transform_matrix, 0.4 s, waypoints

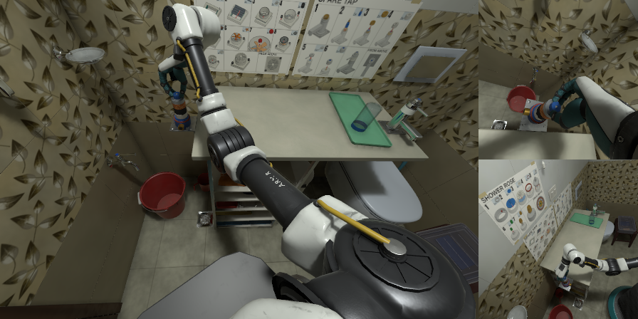R 681 -197 130, 0 0 -100, 75 66 0, 17, tips 15 31 124, 24 62 125, 6 63 125, -10 41 58, -21 40 53. Base. Head -34 45. Camera 126 -48 474, 48 -39 -78, -55 -83 8
matrix: -0.660 0.752 0.000 0.681 0.752 0.660 0.002 -0.197 0.001 0.001 -1.000 0.130; gripper: 0.017; thumb: 0.015 0.031 0.124; index: 0.024 0.062 0.125; middle: 0.006 0.063 0.125; ring: -0.010 0.041 0.058; little: -0.021 0.040 0.053
base: 0.000 0.000 0.000
head: -0.594 0.787

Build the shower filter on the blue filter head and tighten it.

matrix: 0.075 0.997 -0.004 0.682 0.997 -0.075 0.000 -0.197 -0.001 -0.004 -1.000 0.130; gripper: 0.003; thumb: 0.017 0.056 0.115; index: 0.022 0.049 0.121; middle: 0.006 0.049 0.119; ring: -0.010 0.041 0.057; little: -0.021 0.040 0.052
head: -0.589 0.786
